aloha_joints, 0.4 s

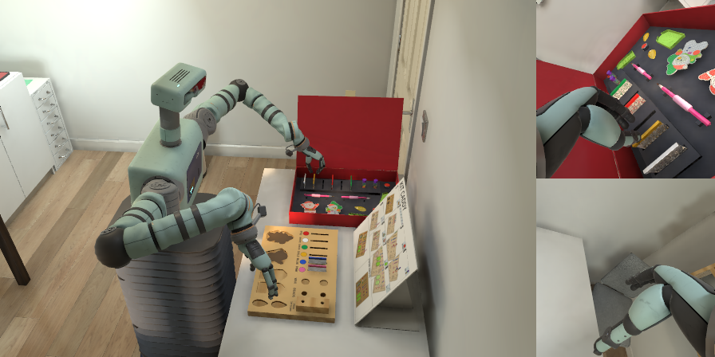R joints 97 115 -72 120 -137 109 -138, 400 -472 350, 0 0 -100, 64 -77 0, 81, tips 13 -10 103, 18 89 104, 3 90 105. L joints 41 88 -53 115 64 -52 70, 478 371 84, 0 0 -100, -100 0 0, 13, tips 12 -26 105, 18 -52 106, 3 -52 106. Torso joints 247. Base. Camera 562 -1288 1266, -13 80 -59, 99 14 -4
[0.707, 1.542, -0.916, 2.002, 1.110, -0.906, 1.218, 0.17, 0.012, -0.026, 0.105, 0.018, -0.052, 0.106, 0.003, -0.052, 0.106, 1.693, 2.002, -1.262, 2.098, -2.383, 1.904, -2.408, 1.00, 0.013, -0.010, 0.103, 0.018, 0.089, 0.104, 0.003, 0.090, 0.105, 0.247, 0.000, 0.000, 0.000]

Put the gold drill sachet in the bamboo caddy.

[0.646, 1.466, -0.930, 1.955, 0.986, -0.872, 1.248, 0.17, 0.012, -0.026, 0.105, 0.018, -0.052, 0.106, 0.004, -0.052, 0.106, 1.693, 2.002, -1.262, 2.098, -2.383, 1.904, -2.408, 1.00, 0.013, -0.010, 0.103, 0.018, 0.089, 0.104, 0.003, 0.090, 0.105, 0.247, 0.000, 0.000, 0.000]
